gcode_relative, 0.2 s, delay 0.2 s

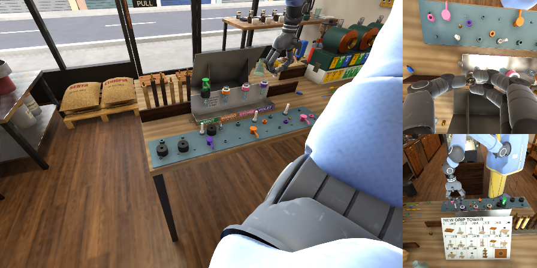R 480 -948 1009, 2 4 -100, 42 91 5, 7, tips 0 -17 159, 15 14 160, -15 10 160. Base. Camera 113 -68 1374, 54 -52 -66, -70 -71 0

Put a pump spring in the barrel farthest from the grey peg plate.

G91 G1 X5.6 Y3.9 Z-9.1 A0.2 B0.1 C0.0 S0.0
